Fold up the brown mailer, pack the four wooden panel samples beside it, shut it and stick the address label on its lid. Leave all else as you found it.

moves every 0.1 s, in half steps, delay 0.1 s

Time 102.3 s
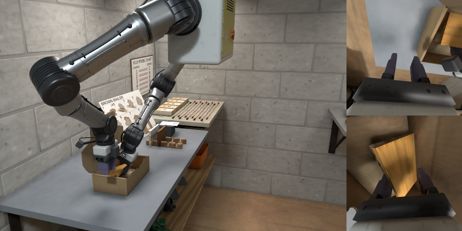C516 R440649553461591512413459526066e488562608 L440626504500600499530501596034e426530441

R504526498498500489500
R511518498
R517508497498500496500
R521500495497500493464
R521460498497500491500
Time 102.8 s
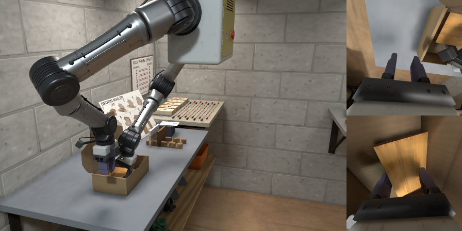C516 R441654552468594510410467527066e488563606 L439626504500600499530501596034e426530441

R521418505497500491500e488472560
R525402527499500492500e490462578
R529412549499500492500
R531430571499500492500
R532446588499502492500
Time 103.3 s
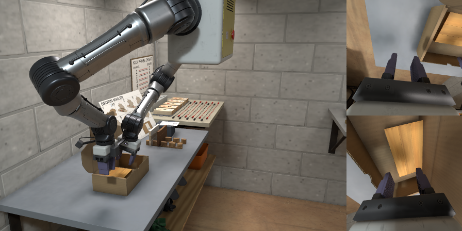C516 R448636557475597508407474527048e488556621 L440626504500600500530500595034e426530441

R532464598499502492500
R534478602497500493500e539456588
R533490603497500493500
R533494606497500493500
R534496604499500492500
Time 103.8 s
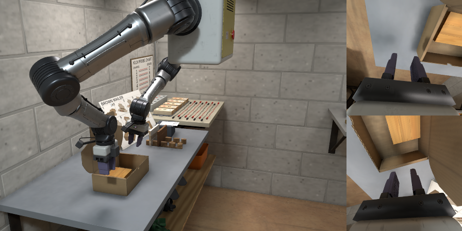C516 R456627581482598506406481528030e497545644 L440626504500600500530500596034e426530441

R534496604500500493500
R532496605499502494500
R533496603497502493500e548450553
R533498603497500493500e545450548
R533500603499500494500e546452542
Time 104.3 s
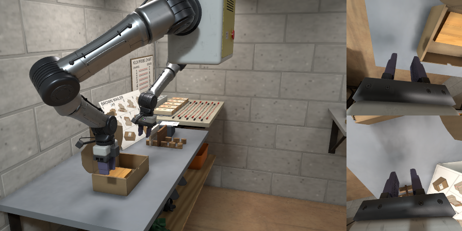C516 R466626611489599504405488529030e513531663 L440626504500600500530500595034e426531441

R534502604499500494500
R536504603497500493500
R536506603497500493500
R536508603499502492500
R536508603500502493500
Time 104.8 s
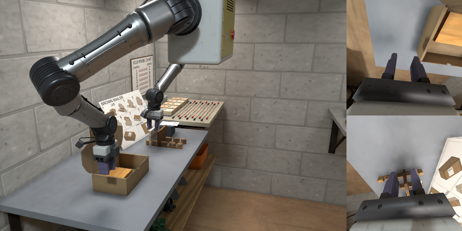C516 R474627635493600502405493529030e523523669 L440626504500600500530500595034e426530441

R534506602499500494500
R536506603497500493500
R532506598
R520504563500500497500
hold
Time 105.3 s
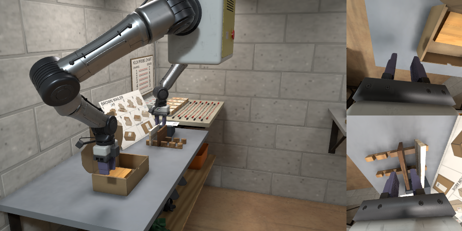C516 R483629662499600501405499530030e530516673 L440626504500600500530500595034e426530441

R501500498
hold
hold
hold
R500500500
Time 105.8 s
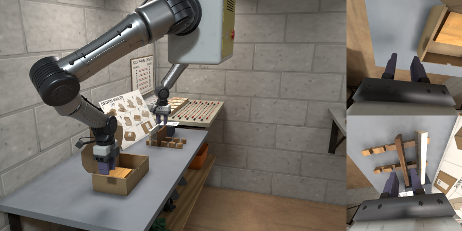C516 R484629665500600501405499530030e531516673 L440626504500600499530501596034e426530441

hold
R500506500
R502532501e479518492
R502558501
R500556500
R500540500
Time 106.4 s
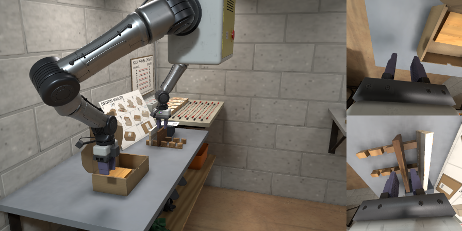C516 R485638665500600501405500530030e526521670 L440626504500600499530501595034e426531441

R500518503
hold
hold
R498500499500502500470
R498500499
hold
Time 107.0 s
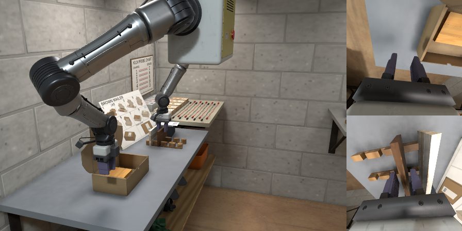C516 R485640665500600501405499531030e525523669 L440626504500600499530500595034e426531441

hold
hold
hold
hold
hold
R500476497
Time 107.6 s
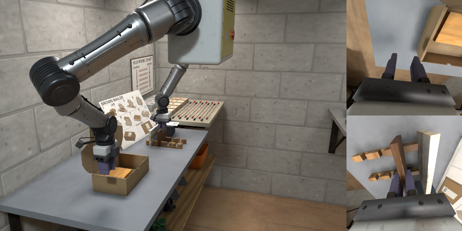C516 R485640665500600501405499531010e525523670 L440626504500600499530500595034e426531441

R499430494
R494400481
R486400456
R475422427499498502500
R467446407503498507500
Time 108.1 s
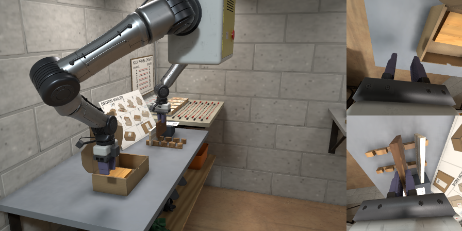C516 R483623661500600501405499531010e532513674 L440626504500600500530500595034e426531441

R463470396504500512500e476510496
R462490390505500518500e464526489
R460502389503498519500
R460504389503498519500
R461504392506500519500
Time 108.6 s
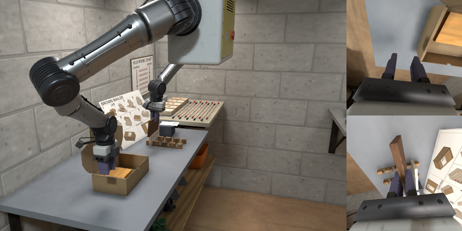C516 R473616632486599505405485529010e524519671 L440626504500600499530501596034e426531440

R461504392506500519500
R460504389505498521500
R462504390505498521500
R461504392506498519500e442562443
R461504392506500519500e440560436
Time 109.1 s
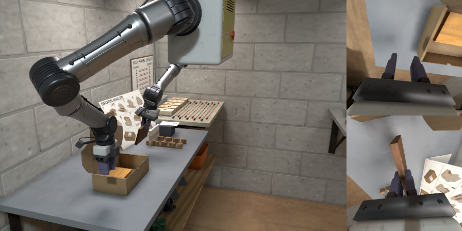C516 R463617603469595510409467527010e511536659 L440626504500600499530501596034e426531441

R458506393505500518500e443560428
R458512393505500518500e448560420
R457516394506498516500e449558413
R456520396504498515500e451554410
R454520398504500515500e454548405
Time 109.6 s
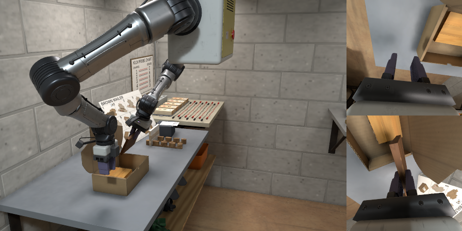C516 R452620578456589514415454525010e499549643 L440626504500600499530501596034e426530441

R453520396504500515500e458542400
R464516419504500512500
R483508459
hold
hold
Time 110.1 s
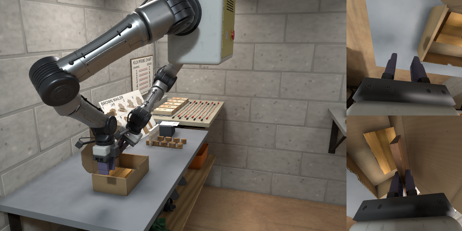C516 R443624556447583517420444523010e491558622 L440626504500600499530501596034e426531441

hold
hold
R490522493499498502500
R482542487500498503500
R478552482
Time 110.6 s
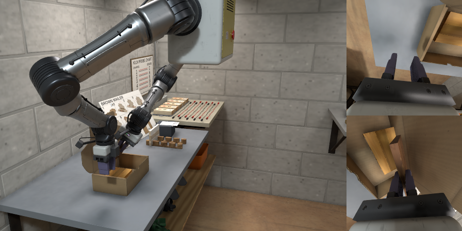C516 R442626556446583517421444523010e491558621 L440626504500600500530500595034e426531441

R478550482500500503500
R485548490
R494544498500500500518
R499526502
hold
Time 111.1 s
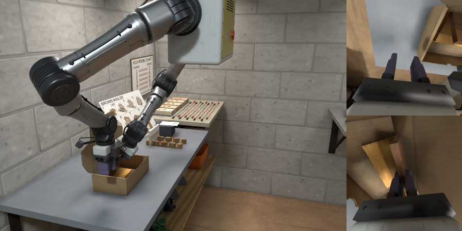C516 R438639553445582517421442522010e491562612 L440626504500600499530501596034e426531441

hold
hold
hold
R500500500498500499514
R506510499497500491500e491494499
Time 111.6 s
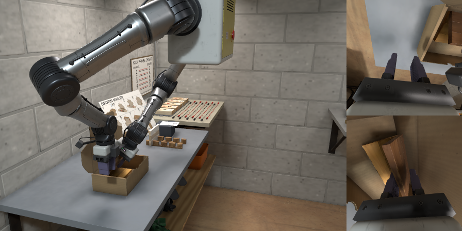C516 R438640553445582517421443522032e491563611 L440626504500600499530500595034e426531441

R509520497495500482519
R507528497493500475500
R504532498492500473515
R503534500493500475500
R500532500494500481500
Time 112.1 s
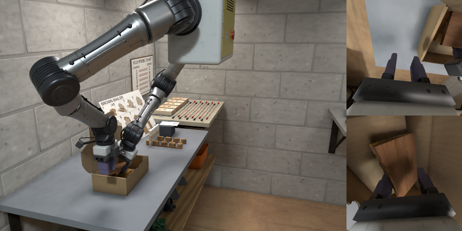C516 R439646553461591512412459525066e489562609 L440626504500600499530500595034e426531441

R506526499
R509516497499500494500
R516508494499500494500
R518496495497500493464
R523460502497500491500
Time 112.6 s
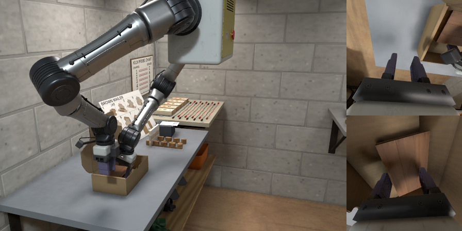C516 R442651552469595510409468526066e489563608 L440626504500600499530501595034e426531441

R526422511498500489500
R526412535498500489500e497466578
R529422559499500492500e504460588
R529438581499500492500e517458595
R528454593497502493500e527458594
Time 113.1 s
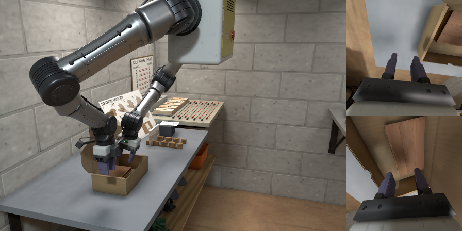C516 R449633560477597508407476527037e491555627 L440626504500600500530500595034e426530441

R525470600497502493500
R523484604499500494500
R521492607500500493500
R519496606499500492500
R518496607497502493500
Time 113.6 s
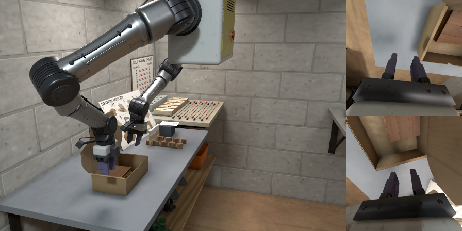C516 R455627587483598506406482528030e501544648 L440626504500600500530500595034e426531440

R519496606497502493500
R522496605499500494500e540452555
R521496607499500494500e537452548
R521498607497500493500e538454543
R522500605497502493500
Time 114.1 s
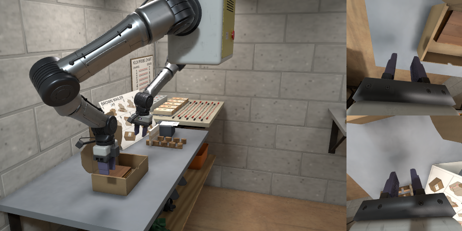C516 R459626611488599505405487528030e510534660 L440626504500600500530500596034e426531440

R522502605499502494500
R525502605499500494500
R525504605497500493500
R525504605499500492500
R525506605500502493500
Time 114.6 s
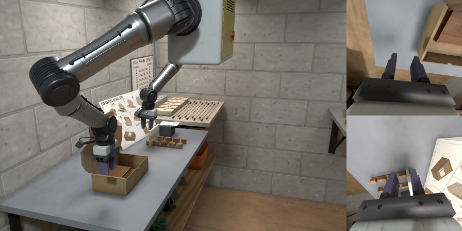C516 R466627642494600502405494529030e521523669 L440626504500600500530500595034e426531440

R525506605499502494500
R525504605497500493500e515480510
R522504598499500494500e507484507
R514502564500500497500
hold
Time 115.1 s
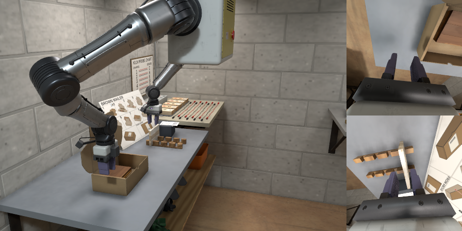C516 R472628668500600501405499530030e525519671 L440626504500600500530500596034e426531440

hold
hold
hold
hold
hold
R500536500
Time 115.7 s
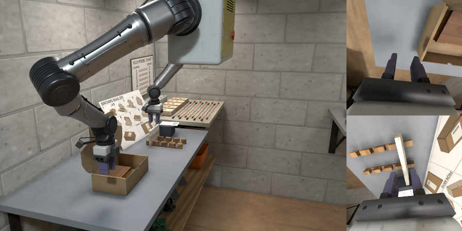C516 R473628669500600501405500530030e525519671 L440626504500600499530500595034e426531440

R500566500
R501566496
R500540500
R500516503
R499504502
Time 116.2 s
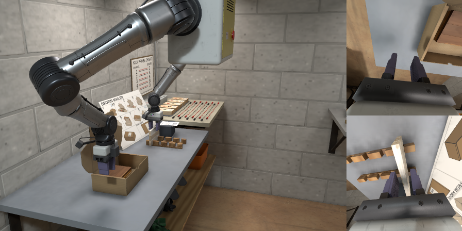C516 R473640669500600501405500530030e521527667 L440626504500600499530501596034e426531440

hold
R500500500500500500470
R500500500
hold
hold
hold
